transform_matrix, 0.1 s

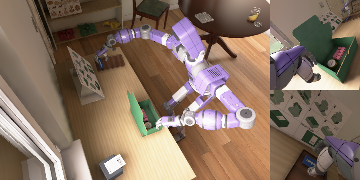R 572 -555 82, 0 0 -100, 99 -12 0, 56, tips 15 12 125, 24 83 125, 6 83 126, -10 40 66. L 429 245 154, 18 -11 -98, -81 54 -21, 31, tips 15 -24 124, 21 -70 125, 4 -70 125, -13 -71 122. Base. Camera 892 714 1377, -28 -53 -80, -90 43 3
right matrix: 0.123 0.992 -0.002 0.572 0.992 -0.123 0.005 -0.555 0.004 -0.003 -1.000 0.082; gripper: 0.056; thumb: 0.015 0.012 0.125; index: 0.024 0.083 0.125; middle: 0.006 0.083 0.126; ring: -0.010 0.040 0.066
left matrix: -0.555 -0.813 0.175 0.429 -0.832 0.543 -0.114 0.245 -0.002 -0.209 -0.978 0.154; gripper: 0.031; thumb: 0.015 -0.024 0.124; index: 0.021 -0.070 0.125; middle: 0.004 -0.070 0.125; ring: -0.013 -0.071 0.122
base: 0.000 0.000 0.000

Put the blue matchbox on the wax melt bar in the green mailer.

right matrix: 0.130 0.992 -0.001 0.580 0.992 -0.130 -0.005 -0.590 -0.005 -0.001 -1.000 0.078; thumb: 0.015 0.011 0.125
left matrix: -0.554 -0.814 0.174 0.429 -0.832 0.543 -0.114 0.245 -0.002 -0.208 -0.978 0.154; thumb: 0.015 -0.025 0.124
